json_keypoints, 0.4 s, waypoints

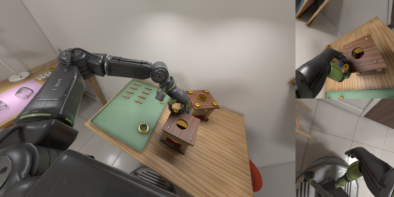R -63 -311 445, 37 52 -77, -37 -67 -64, 96, tips 15 -12 123, 21 106 124, 4 106 125, -13 107 122, -28 104 102. L 414 -16 1017, 0 1 -100, -12 99 1, 30, tips 15 -24 125, 24 -69 125, 6 -70 125, -10 -40 62, -21 -39 56. Base. Head 19 48. Camera 95 25 1424, 63 22 -74, 32 -95 0
{"right": {"points": [-108.1, -373.9, 537.3, -41.7, -272.2, 482.2, -85.1, -350.2, 408.1], "thumb": [15.0, -12.0, 123.1], "index": [21.1, 105.7, 124.2], "middle": [4.0, 106.4, 125.3], "ring": [-12.5, 106.7, 121.6], "little": [-28.1, 104.4, 102.2]}, "left": {"points": [413.8, -16.8, 1136.9, 410.9, 8.6, 1017.0, 416.8, -40.9, 1016.8], "thumb": [15.1, -24.4, 124.6], "index": [24.2, -68.8, 125.3], "middle": [5.9, -69.7, 125.2], "ring": [-9.6, -40.5, 62.3], "little": [-21.3, -38.9, 56.4]}, "base": [0.0, 0.0, 0.000], "head": [0.329, 0.837]}

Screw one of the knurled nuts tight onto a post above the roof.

{"right": {"points": [-107.9, -374.2, 537.0, -41.4, -272.7, 481.9, -84.9, -350.7, 407.9], "index": [21.1, 105.6, 124.3], "ring": [-12.6, 106.7, 121.6]}, "left": {"points": [412.7, -17.9, 1135.8, 396.0, 2.5, 1016.0, 427.5, -37.2, 1015.6], "thumb": [15.3, -24.2, 124.8], "index": [24.2, -69.7, 125.1], "middle": [5.9, -69.8, 125.2], "ring": [-9.6, -40.4, 64.7], "little": [-20.7, -39.1, 59.2]}, "base": [0.1, -0.1, 0.000]}
